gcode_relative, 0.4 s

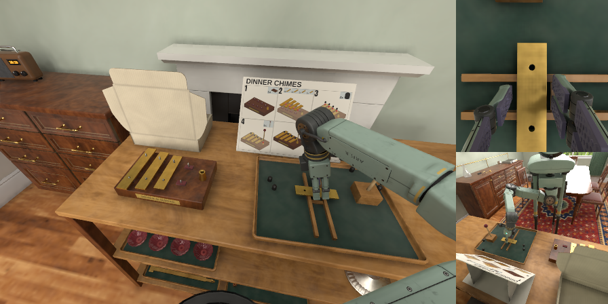R 589 -354 44, -9 -31 -95, -96 28 0, 46. Base. Camera 240 -11 533, 75 -10 -65, -13 -99 0

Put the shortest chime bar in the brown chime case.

G91 G1 X0.3 Y0.7 Z-6.4
